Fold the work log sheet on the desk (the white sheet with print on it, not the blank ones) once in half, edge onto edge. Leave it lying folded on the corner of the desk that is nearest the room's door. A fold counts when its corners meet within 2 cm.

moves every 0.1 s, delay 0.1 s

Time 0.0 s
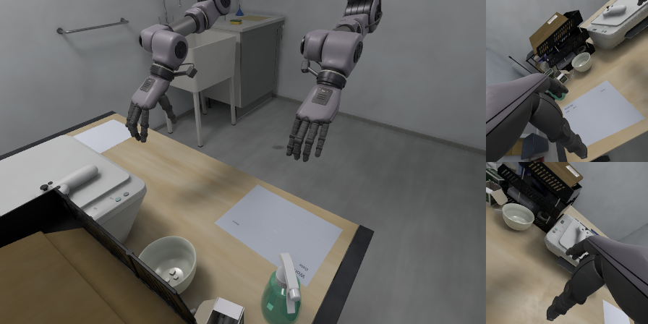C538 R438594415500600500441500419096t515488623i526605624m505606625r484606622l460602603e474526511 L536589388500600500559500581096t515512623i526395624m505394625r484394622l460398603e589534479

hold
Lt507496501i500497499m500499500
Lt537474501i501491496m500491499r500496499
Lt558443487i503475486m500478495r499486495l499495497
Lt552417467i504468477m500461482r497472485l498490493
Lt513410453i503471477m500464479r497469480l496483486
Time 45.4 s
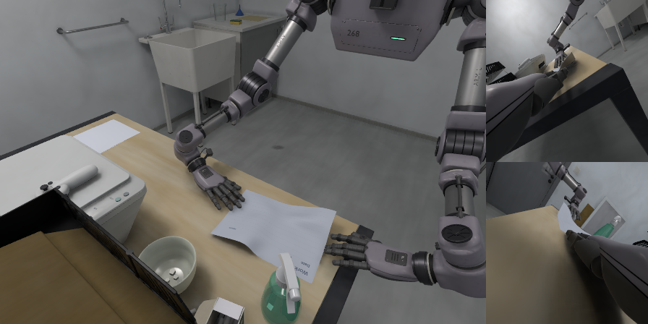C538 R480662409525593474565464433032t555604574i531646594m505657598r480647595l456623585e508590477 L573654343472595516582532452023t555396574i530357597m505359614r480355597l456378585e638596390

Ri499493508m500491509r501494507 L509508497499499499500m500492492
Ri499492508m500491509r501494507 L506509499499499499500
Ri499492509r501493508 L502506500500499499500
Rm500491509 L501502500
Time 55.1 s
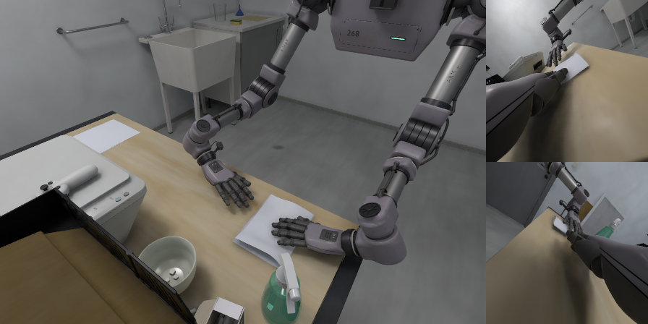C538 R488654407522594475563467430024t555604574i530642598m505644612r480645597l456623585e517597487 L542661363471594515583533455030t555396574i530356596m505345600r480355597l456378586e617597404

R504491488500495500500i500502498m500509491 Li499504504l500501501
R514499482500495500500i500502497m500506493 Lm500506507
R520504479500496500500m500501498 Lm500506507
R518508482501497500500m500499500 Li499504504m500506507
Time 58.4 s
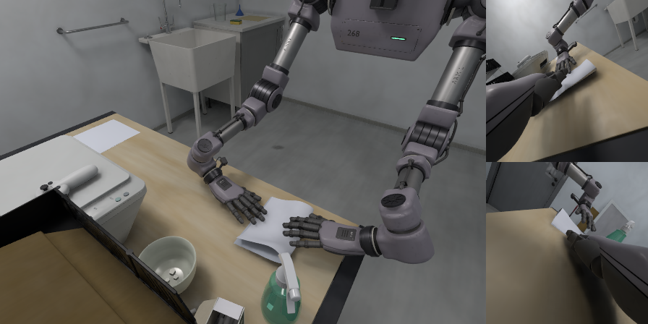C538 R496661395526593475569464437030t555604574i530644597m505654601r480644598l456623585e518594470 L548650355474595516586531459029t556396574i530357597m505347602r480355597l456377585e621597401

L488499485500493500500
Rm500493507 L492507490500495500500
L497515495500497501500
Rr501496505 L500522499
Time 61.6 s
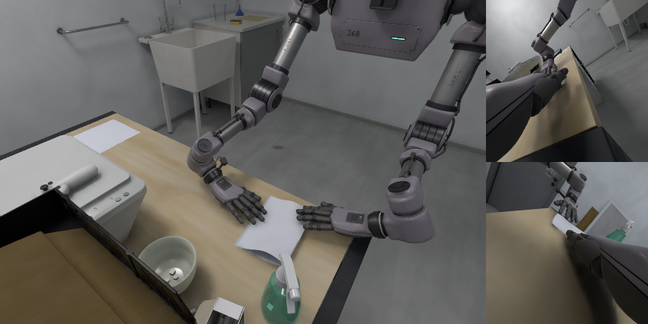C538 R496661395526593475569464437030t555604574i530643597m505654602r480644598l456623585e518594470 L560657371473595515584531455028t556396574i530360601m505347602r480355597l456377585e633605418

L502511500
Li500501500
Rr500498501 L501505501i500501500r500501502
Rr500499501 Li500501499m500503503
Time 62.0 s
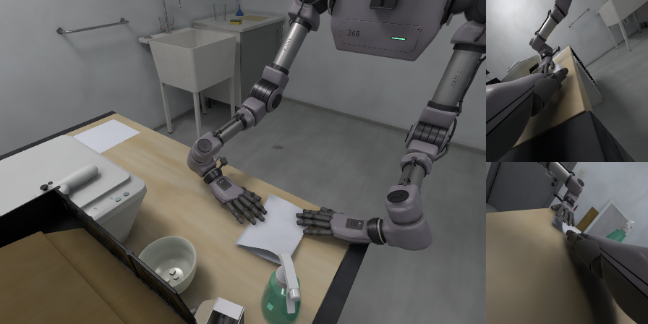C538 R496661395526593475569464437030t555604574i530643597m505654601r480645598l456623585e518594470 L560661371471594515583533455030t556396574i530357597m505345600r480354596l456377585e633605416

Rm500490510r500499500 Li500501499
Li500501499m500504504r500502502
Li500501498
Li500500497m500504505
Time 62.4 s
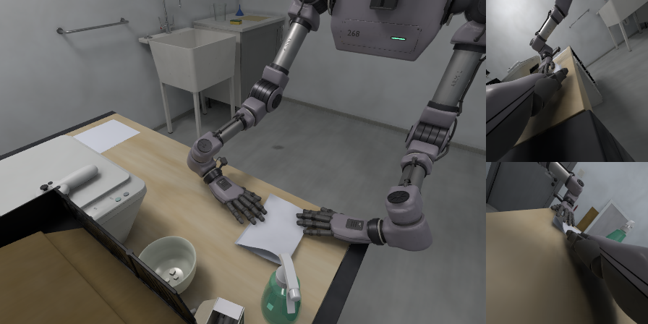C538 R496661395526593475569464437030t555604574i530643597m505654601r480644597l456623585e518594470 L560661371470594515583533455030t556396574i530356597m505345600r480354597l456377585e633605416

Li500499496r500503502
Li500499497r500503503
Li500499500m500505506
Li500499501m500506507
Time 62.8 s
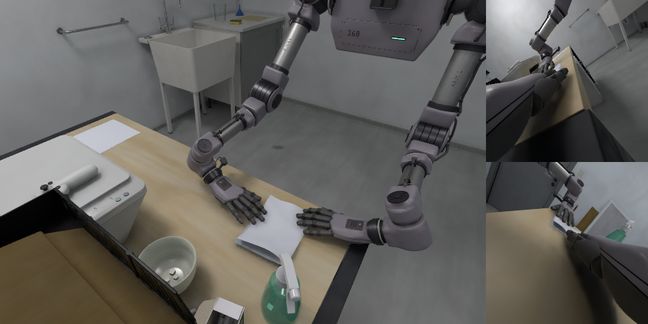C538 R496661395526593475569464437030t555604574i530643597m505654601r480644597l456623585e518594470 L560661371471594515583533455031t556396574i531356593m505345599r480355596l456377585e633605416

Lr500503503
Li500502504m500507507
Lm500507508r500503503
hold
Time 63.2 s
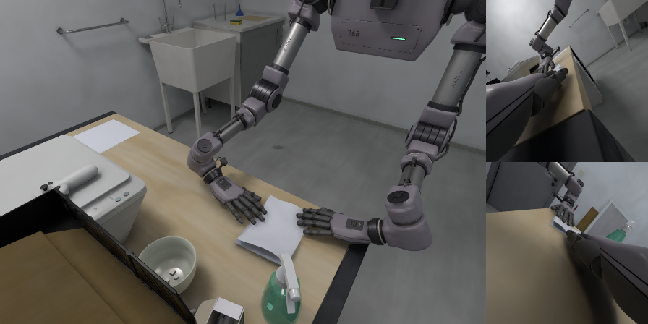C538 R496661395526593475569464437030t555604574i530643597m505654601r480644597l456623585e518594470 L560661371470594515583533455031t556396574i531355594m505345600r480355597l456377585e633605416

Li500501501m500507508r500502504
hold
Rm500489511r500500501 Li500501501m500508508
Lr500502502
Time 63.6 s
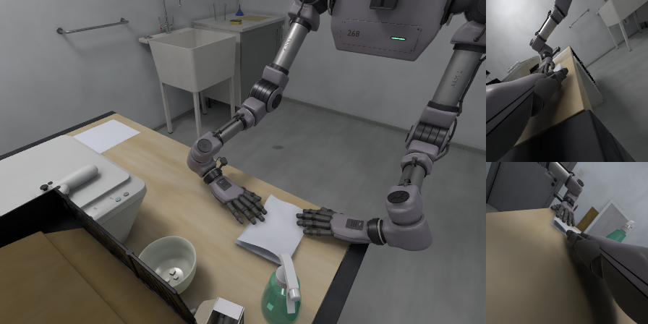C538 R496661395526593475569464437030t555604574i530643597m505654601r480644597l456623585e518594470 L560661371470594515583533455030t556396574i530356596m505345601r480355598l456377585e633605416

Li500501501m500508508r500501500
hold
Rr500499501 Lm500508508r500501500
Ri499497504 L502503501
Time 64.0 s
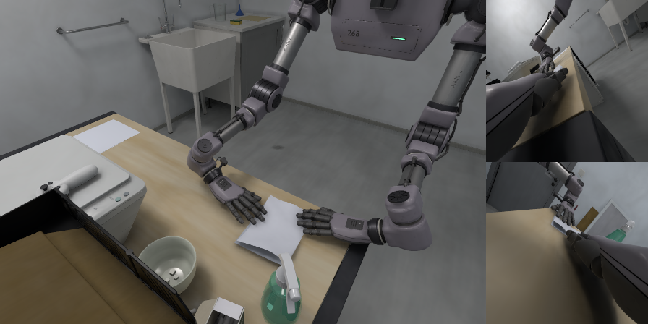C538 R496661395526593475569464437030t555604574i530643597m505654601r480645598l456623585e518594470 L560661371470594515583534455029t556396574i530357597m505346601r480356599l456377585e633605416

L501496501m500508508r500501500
L500487500m500507508r500500498
L496481497r500499497
L491480494m500499500
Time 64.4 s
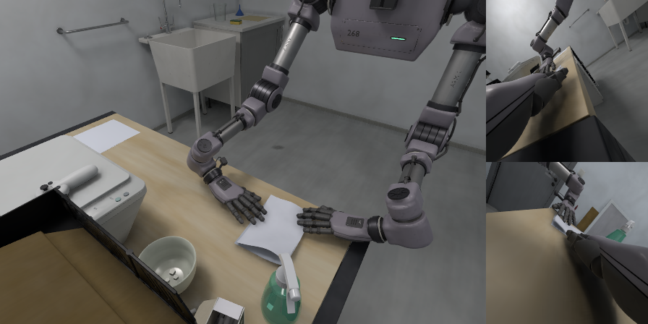C538 R496661395526593475569464437030t555604574i530643597m505654601r480645598l456623585e518594470 L560658371471595515583532455026t556396574i530357597m505352607r480359602l456377585e633605417

L484482489m500495495
L479485485m500494493
Rm500488512 L478491486
L479495488
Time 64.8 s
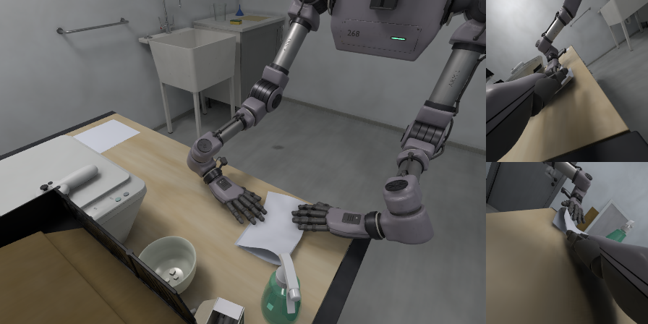C538 R496661395526593476569464437030t555604574i530643597m505654601r480645598l456623585e518594470 L554651366472595515583531455028t556396574i530357597m505349605r480359602l456377585e628603414

L482498491
L483499492
Rr500499500 L489500495
hold
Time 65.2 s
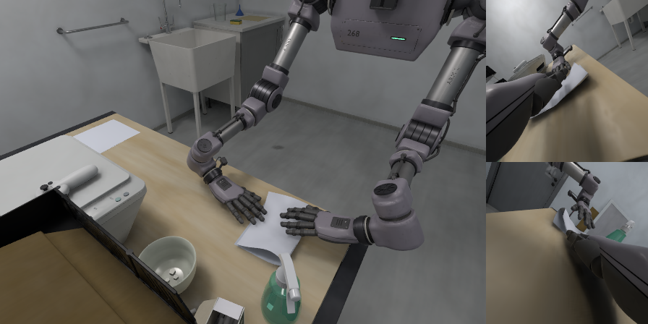C538 R496661395526593475569464437030t555604574i530643597m505654602r480645598l456623585e518594470 L546650362473595515584531455029t556396574i530357597m505347602r480359602l456377585e620600408

hold
L501500501
hold
Ri499496503
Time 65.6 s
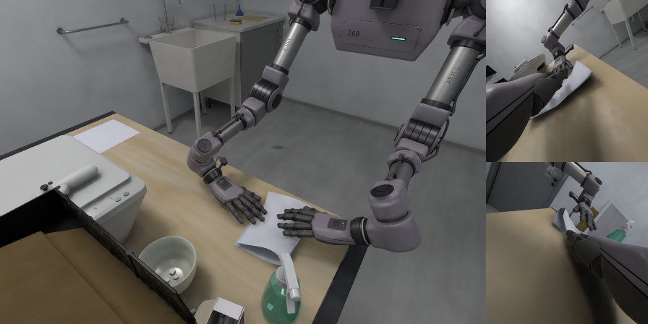C538 R496661395526593475569464437030t555604574i530643597m505654602r480644597l456623585e518594470 L545650361472595515584531455029t556396574i530357597m505347602r480359602l456377585e619599407

hold
L502504500
Rr500501500 L504510499501500499500
L507514498502500499500
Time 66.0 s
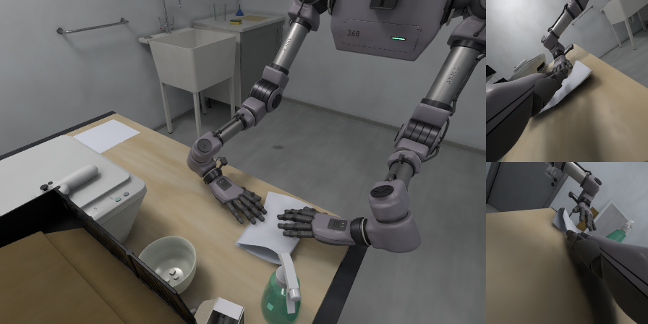C538 R496661395526593475569464437029t555604574i530643597m505654602r480644597l456623585e518594470 L545651361473595515584531455029t556396574i530357597m505347602r480359602l456377585e619599407

L507515498
L505514499501501499500
R500504503m500488512 L503514500
R500501503i499497504 L502514500
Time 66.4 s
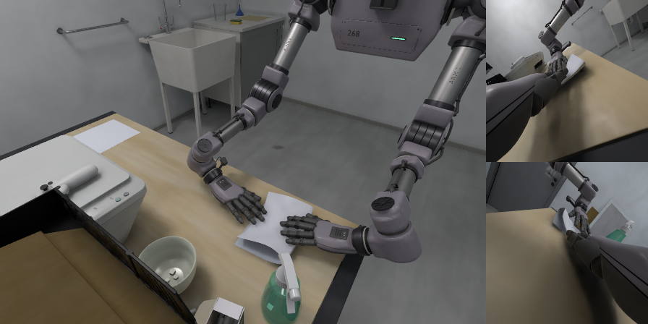C538 R496661395526593475569464437029t555604574i530642597m505654602r480645597l456623585e518594470 L547656360474595517584531455029t556396574i530357597m505347602r480359602l456377585e620598404

R500495504 L502516501
R499492504 L500513501
R498494503i500501499m500491508 L500509502r500498497
R499497502i500503497m500494505 L501507502r500499498
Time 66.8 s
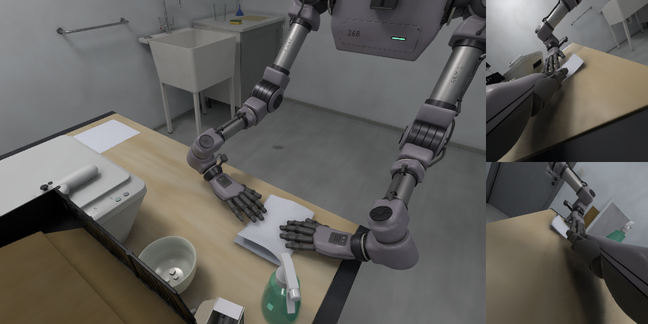C538 R496659395525594477569466437025t555604574i530640601m505647609r480645597l456623585e519595471 L547661360473595517583532454030t556396574i530356596m505345600r480355597l456377585e619597402

Rm500497502 Lm500502503r500499498
Ri500502498m500499500 Lr500499497
Rm500501499 Lm500503504r500499498
Rm500503498 Lm500504505r500500497
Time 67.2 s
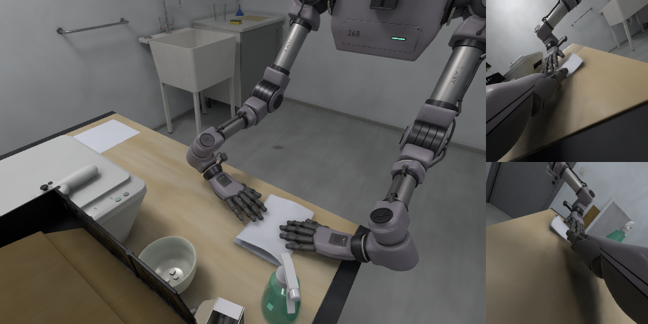C538 R496658395524594478570467436026t555604574i530643597m505646609r480645597l456623585e520595472 L547661360472594517583533455031t556396574i530356595m505344599r480354596l456377585e619597402

R500500501m500503497 Lr500499497
R499502500m500505495 Li500502503m500505506r500499497
R499506500m500504495 Li500503504m500506507r500501502
R499509499m500504496 Lm500507508r500502504
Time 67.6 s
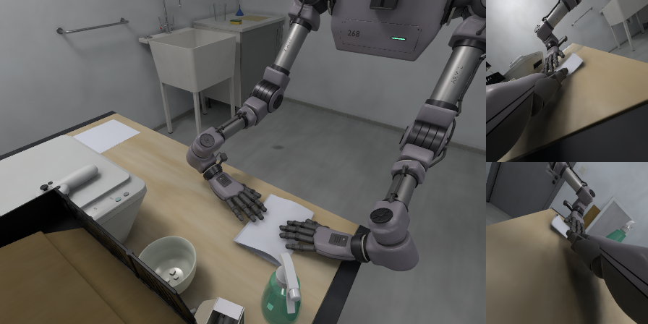C538 R496659396524595478570467436028t555604574i530643597m505651605r480645597l456623585e520595472 L547662360472594518583533455032t556396574i531355595m505344599r480353593l456377585e619597402

R499509499
R499508499 L501503502i499504504m500508509
R500507500 L501502502r500502502
R500506500m500497503r500498501 L501497502m500508509r500502502
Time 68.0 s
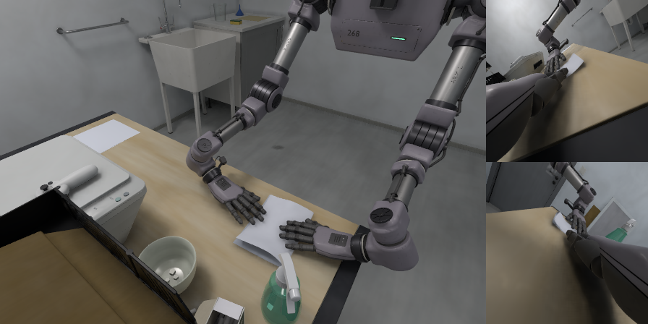C538 R495662395525594477570466437031t555604574i530645595m505656599r480646596l456623585e518593469 L547661360472594518583533455030t556396574i530356597m505345600r480354596l456377585e619597402

Rm500496504r500498502 L501490502i500503503r500502502
Ri500497504m500495505r500497503 L501485502498500498500i500501501
Rm500495506r500497504 L500483501i500498498m500504503r500499500
Ri499496505m500495507 L499482501499499500500m500498497
